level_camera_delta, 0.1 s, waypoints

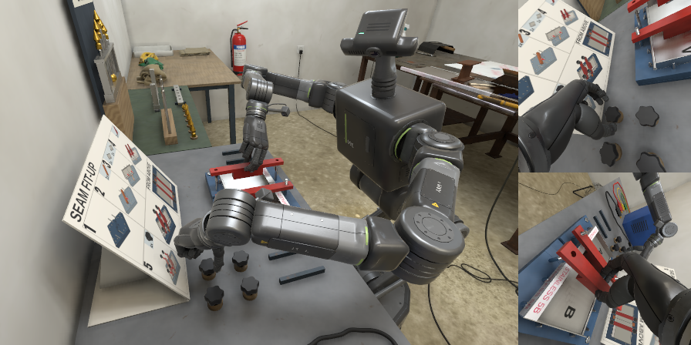R -25 447 728, -39 91 -12, 32 1 -95, 20, tips 15 27 125, 24 63 126, 6 63 126, -10 43 56, -22 41 51. L -107 496 420, -1 100 1, 74 1 -67, 50, tips 15 -14 125, 23 -79 126, 6 -79 126, -10 -40 66, -22 -39 60. Base. Camera 1353, 1 55 84, 100 -2 0

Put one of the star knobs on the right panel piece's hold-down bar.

R500500500502500501486t501525491i498487496m499488494r500499501l500500500 L500516500500500500487t500491500i500509500m500509500r500500499l500500500 B500501500
